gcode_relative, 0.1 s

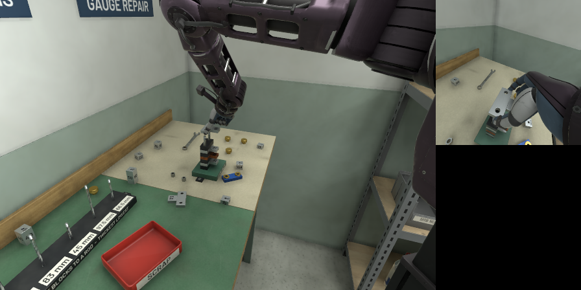R 232 -619 1017, 40 -24 -88, -51 -86 0, 38, tips 12 4 104, 12 73 105, 5 37 55, -8 33 51, -18 33 45. Base. Camera 380 105 1344, -21 -86 -47, -97 22 2

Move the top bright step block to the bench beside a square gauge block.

G91 G1 X-15.9 Y-7.0 Z-1.4 A0.0 B0.0 C0.0 S23.4
